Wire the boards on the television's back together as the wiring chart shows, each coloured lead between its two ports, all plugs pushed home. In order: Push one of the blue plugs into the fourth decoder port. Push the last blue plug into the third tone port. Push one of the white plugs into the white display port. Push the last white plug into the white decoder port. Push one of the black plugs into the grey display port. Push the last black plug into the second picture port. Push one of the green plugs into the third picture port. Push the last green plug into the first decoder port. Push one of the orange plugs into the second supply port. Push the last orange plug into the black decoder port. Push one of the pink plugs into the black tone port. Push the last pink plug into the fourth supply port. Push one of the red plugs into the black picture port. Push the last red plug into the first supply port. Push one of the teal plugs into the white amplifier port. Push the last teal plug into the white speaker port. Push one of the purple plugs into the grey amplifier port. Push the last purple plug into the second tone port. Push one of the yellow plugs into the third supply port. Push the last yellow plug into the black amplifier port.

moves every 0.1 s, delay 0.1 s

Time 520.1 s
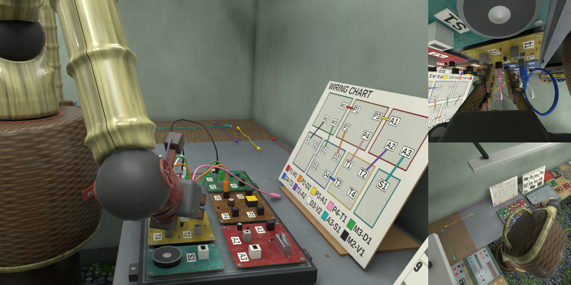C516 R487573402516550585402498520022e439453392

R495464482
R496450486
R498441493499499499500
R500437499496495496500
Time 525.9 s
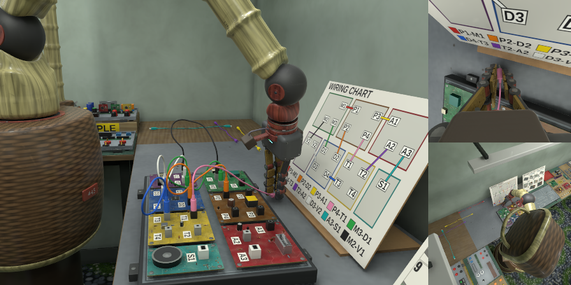C516 R536585450504594533541529413011e464442445

hold
R499498499500500500497
R499498499500500500497
R499498500500500499497
R498498500500500499497
R498498500500500500497
R499498499500500500497
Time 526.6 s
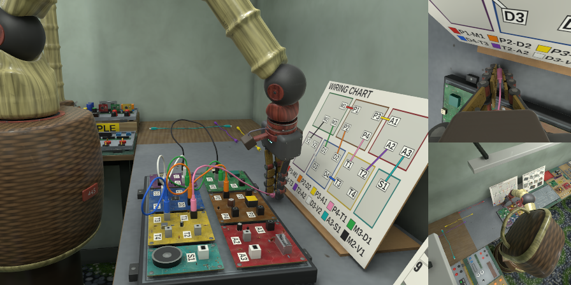C516 R536585450505594533541528413011e463442445

R499498499500500500497
R499498499500500500497
R499498500500500500497
R499498500500500500497
R498498500500500500497
R498497499500500500497
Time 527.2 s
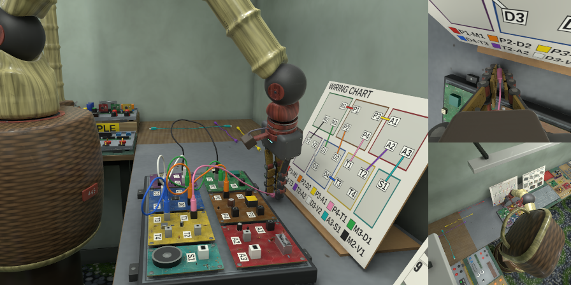C516 R537585450504594533541528413011e463442445

R498489498501500500497
R497479496501501500497
R495466493501504502497
R492458490502507505500
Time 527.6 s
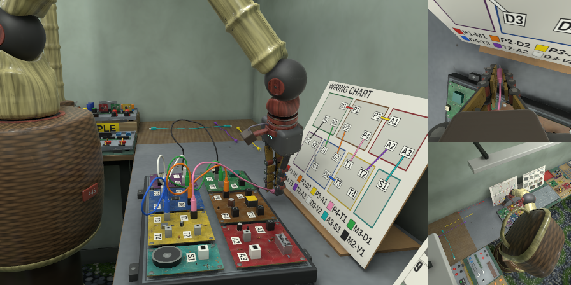C516 R536581449504594533540529413011e462439445

R491452485505513510500
R488451481508519515497
R488453478508523518500
R488455479508524520500
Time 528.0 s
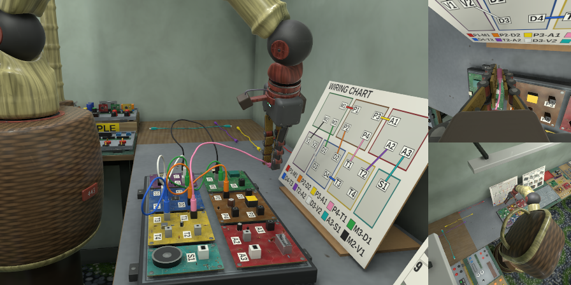C516 R532561443499592539518538410011e456430442

R488457481508524521500
R487459481508523522500
R487461480507523522500
R486463478507523523500
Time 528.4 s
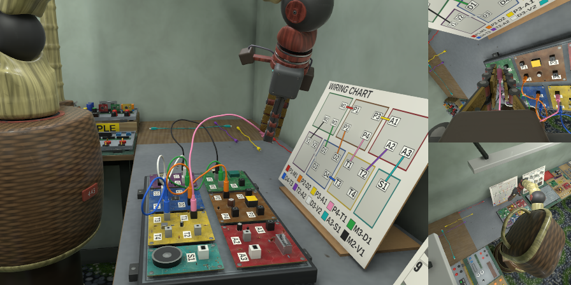C516 R528543435489585551473547416011e454426435

R483466474507522524500
R480472469506522525497
R476484464506521525500
R474498462505519525500
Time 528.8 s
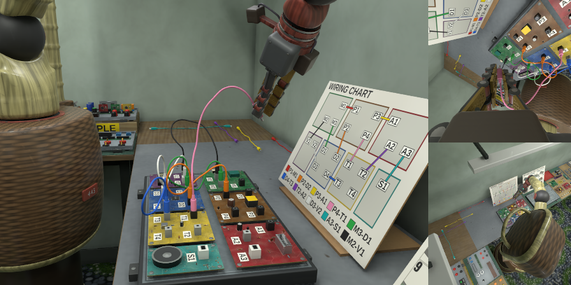C516 R521529424480575563432536436011e453427426

R478520467505518525497
R483539475505517524497
R489553485504513520497
R494558494502508514500
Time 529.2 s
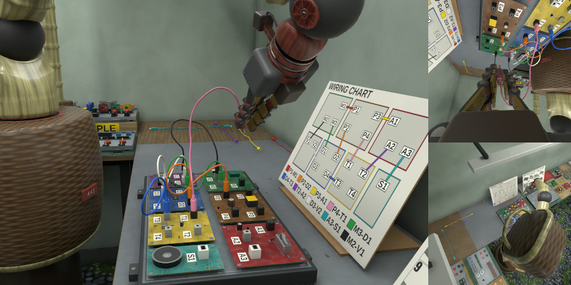C516 R512536409475562575409511460011e456440412

R496556499500504507497
R497548500499502502500
R497536500
R498525501
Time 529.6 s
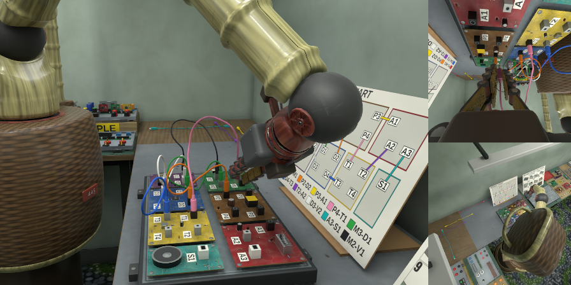C516 R511560407472556578405499468011e462458405

R499512501
hold
hold
hold
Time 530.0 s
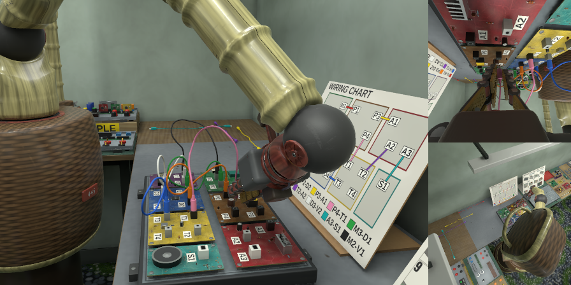C516 R510567407473557578405499468011e462463404

hold
hold
R500499502
R500498503
hold
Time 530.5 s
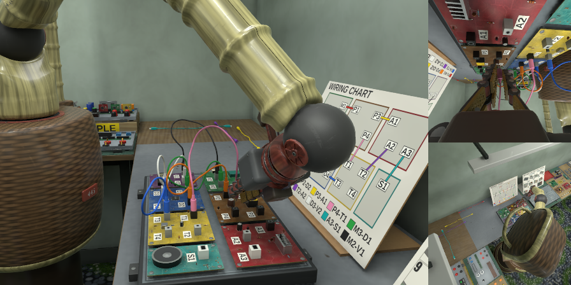C516 R511567407473557578405499468011e463463404

R499498502
hold
hold
R499500501500500500490
R499502501
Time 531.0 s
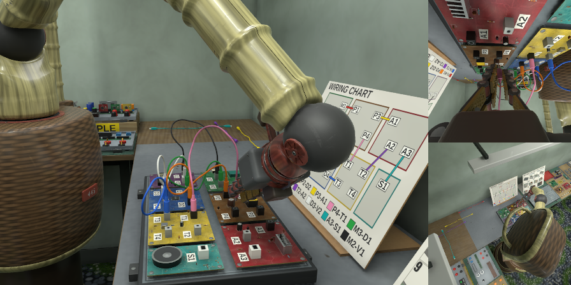C516 R511567407473557578405499468011e463463404

R498503501499500501500
R498504502498501501500
R499504502
R499503502
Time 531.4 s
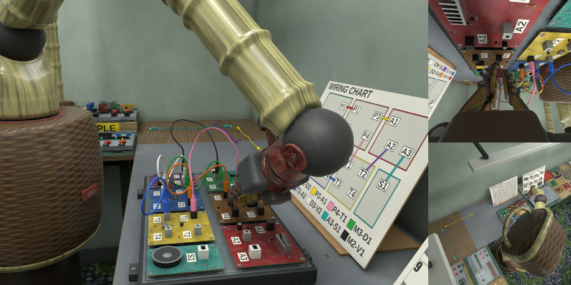C516 R510570407473558577405498469010e463464404

R499503501
R499503501
R499503501
R499504501
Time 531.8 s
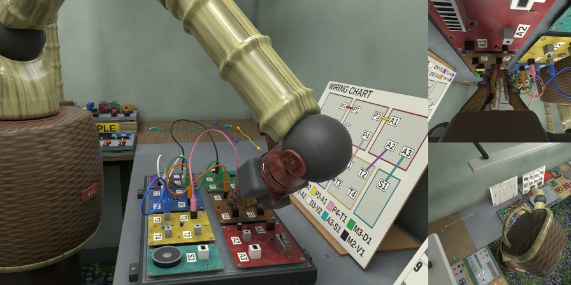C516 R510571407473557577405498469010e463465404

R499505501
R499506501
R499507502
R499508502
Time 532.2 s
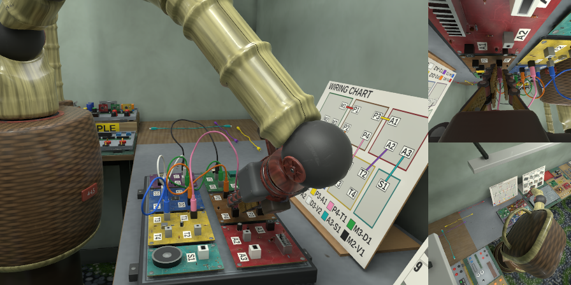C516 R510573407473557578405498469010e464467403

R499507502
hold
hold
R499502501
R499499501498500500511
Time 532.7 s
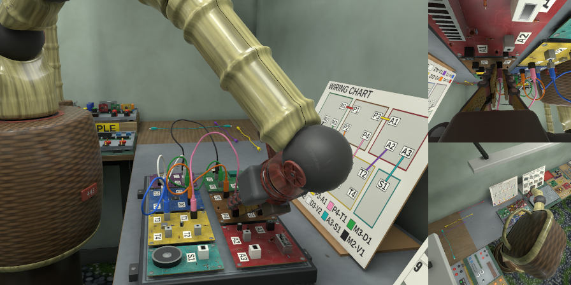C516 R510574407473557578405498469010e464468403

hold
hold
R499499501499500499500
hold
